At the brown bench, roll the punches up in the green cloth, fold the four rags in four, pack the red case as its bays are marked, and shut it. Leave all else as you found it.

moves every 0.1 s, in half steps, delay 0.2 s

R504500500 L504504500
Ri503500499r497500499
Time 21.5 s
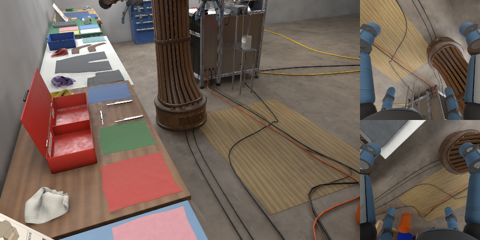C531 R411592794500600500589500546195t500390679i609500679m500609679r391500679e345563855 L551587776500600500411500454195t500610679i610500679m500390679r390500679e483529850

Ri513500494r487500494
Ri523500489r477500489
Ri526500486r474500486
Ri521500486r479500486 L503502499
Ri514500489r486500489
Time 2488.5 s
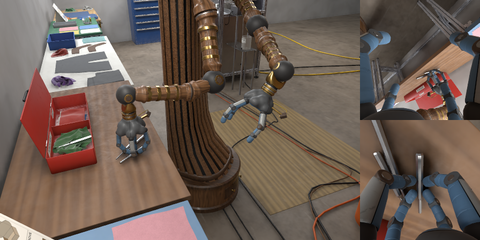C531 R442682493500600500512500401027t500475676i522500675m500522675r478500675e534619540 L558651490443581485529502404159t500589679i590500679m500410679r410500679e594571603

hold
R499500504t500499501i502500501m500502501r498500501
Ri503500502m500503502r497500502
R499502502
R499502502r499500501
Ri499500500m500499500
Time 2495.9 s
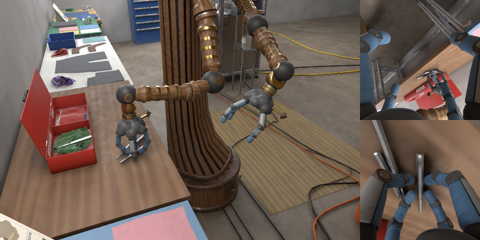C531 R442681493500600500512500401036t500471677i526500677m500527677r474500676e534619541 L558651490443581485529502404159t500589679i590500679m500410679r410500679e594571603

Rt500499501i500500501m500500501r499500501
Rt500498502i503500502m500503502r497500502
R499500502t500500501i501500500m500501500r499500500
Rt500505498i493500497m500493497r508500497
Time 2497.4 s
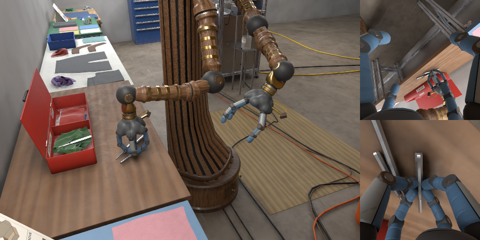C531 R442682493500600500512500401015t500482673i515503673m503516673r484497674e534619541 L558651490443581485529502404159t500589679i590500679m500410679r410500679e594571603

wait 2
R499504502
R499502502
R500498504
R500494504
R499490502
R499486502
R499484504m497494497
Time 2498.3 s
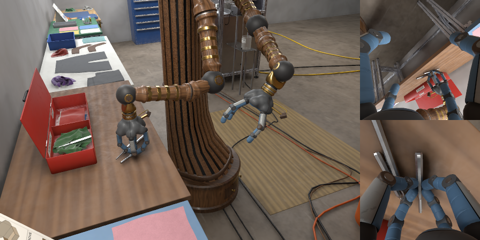C531 R442681493500600500512500401014t500482673i515503674m503516673r484496674e534619541 L558651490443581485529502404159t500589679i590500679m500410679r410500679e594571603

R499484504
R499490502
R499494502
hold
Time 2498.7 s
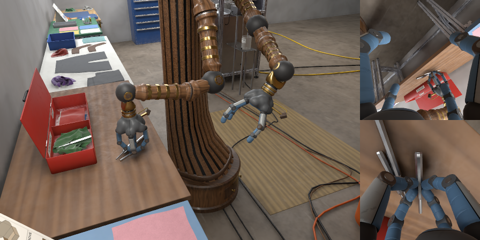C531 R442679493500600500512500401014t500482674i515503674m503515673r484496674e534619541 L558651490443581485529502404159t500589679i590500679m500410679r410500679e594571603

hold
R501506503
R501512503
R499514504e501498496
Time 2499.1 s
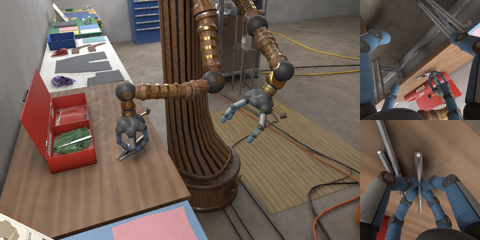C531 R442679493500600500512500401014t500482674i515503674m503515673r484496674e534619541 L558651490443581485529502404159t500589679i590500679m500410679r410500679e594571603

R499510504
hold
hold
Rt500501500i495497497m497496498r506504497
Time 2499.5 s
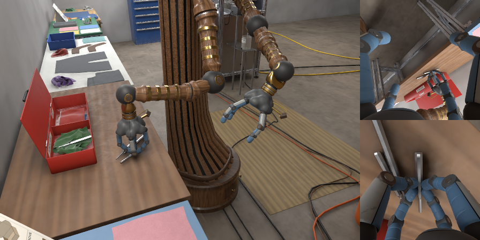C531 R442681493500600500512500401014t500482674i515503674m503515673r484496674e534619541 L558651490443581485529502404159t500589679i590500679m500410679r410500679e594571603

R499498502t500496502i503497501m497503501r498504501
R499494502t500488504i514497504m497514504r487504504
R499492502t500486505i517498505m497517505r483504505
Rt500489503i515499504m499514504
Rt500496501i507500502m500507502
hold
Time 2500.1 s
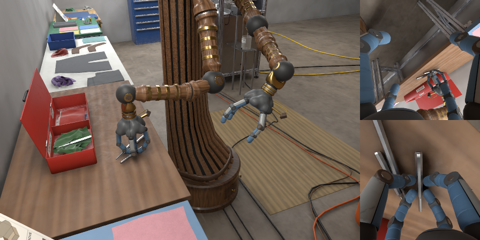C531 R442681493500600500512500401035t500472677i526500677m500526677r474500677e534619541 L558651490443581485529502404159t500589679i590500679m500410679r410500679e594571603

hold
R501496503t500499500i501500500
R501494503i502500500m500501500r499500500
R499492502
R499492504t500499500m500502500r498500500
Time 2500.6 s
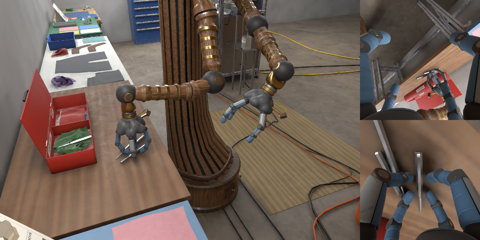C531 R442680493500600500512500401046t500467678i533500679m500533679r467500679e534619541 L558651490443581485529502404159t500589679i590500679m500410679r410500679e594571603

R499492504r499500500
R499494502t500499500i501500500r499500500
R499494502r499500500
R499494502t500499500i501500500m500501500
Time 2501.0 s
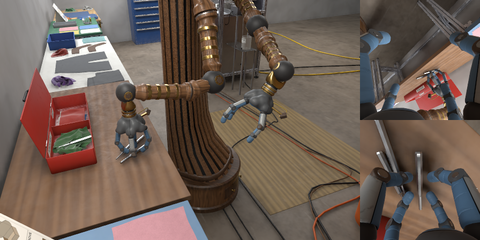C531 R442679493500600500512500401048t500466678i534500679m500534679r466500679e534619541 L558651490443581485529502404159t500589679i590500679m500410679r410500679e594571603

R499492502r499500500
hold
R499502504
R500512504
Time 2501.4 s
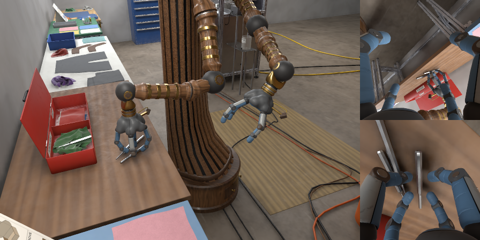C531 R442678493500600500512500401051t500465678i535500679m500535679r465500679e534619540 L558651490443581485529502404159t500589679i590500679m500410679r410500679e594571603

R500514504
R499512502
R499508502
R499506502
